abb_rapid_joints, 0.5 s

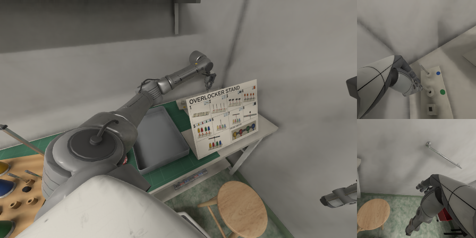R joints 133 59 -93 134 -68 102 -31, 349 -161 323, 0 0 -100, 54 -84 0, 104, tips 9 -10 133, 25 112 135, 7 113 135, -11 113 131. L joints 60 47 -36 68 62 -65 7, 841 359 126, 4 -1 -100, -96 29 -4, 0, tips 17 -41 135, 18 -60 136, 7 -48 68, -11 -46 60. Torso joints 651. Base. Camera 120 52 553, 56 45 -70, 62 -78 0
T_ROB_R: MoveAbsJ [133.3,59.3,-92.7,134.1,-68.3,101.7,-30.9], vmax, fine, tool0;
T_ROB_R: g_MoveTo 103.7;
T_ROB_R: Set_thumb [8.8,-10.0,133.1];
T_ROB_R: Set_index [24.9,112.3,134.9];
T_ROB_R: Set_middle [6.5,112.7,135.3];
T_ROB_R: Set_ring [-11.4,113.1,131.3];
T_ROB_L: MoveAbsJ [59.6,46.8,-36.1,68.0,61.6,-64.8,6.5], vmax, fine, tool0;
T_ROB_L: g_MoveTo 0.0;
T_ROB_L: Set_thumb [16.9,-40.8,134.7];
T_ROB_L: Set_index [17.7,-60.1,135.8];
T_ROB_L: Set_middle [7.0,-48.3,68.2];
T_ROB_L: Set_ring [-11.2,-45.7,60.4];
Set_torso [651.1];
Set_base [0.0,0.0,0.0];

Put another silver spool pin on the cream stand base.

T_ROB_R: MoveAbsJ [133.2,59.3,-92.8,134.1,-68.3,101.7,-30.9], vmax, fine, tool0;
T_ROB_R: Set_thumb [8.8,-9.9,133.1];
T_ROB_R: Set_index [24.9,112.2,134.9];
T_ROB_R: Set_middle [6.5,112.7,135.4];
T_ROB_R: Set_ring [-11.4,113.0,131.4];
T_ROB_L: MoveAbsJ [59.6,46.5,-36.4,67.4,61.3,-64.6,6.3], vmax, fine, tool0;
T_ROB_L: Set_thumb [17.9,-50.8,131.6];
T_ROB_L: Set_index [19.2,-49.5,132.3];
T_ROB_L: Set_middle [7.0,-47.7,68.8];
T_ROB_L: Set_ring [-11.2,-45.5,60.7];
Set_base [0.1,0.0,0.0];
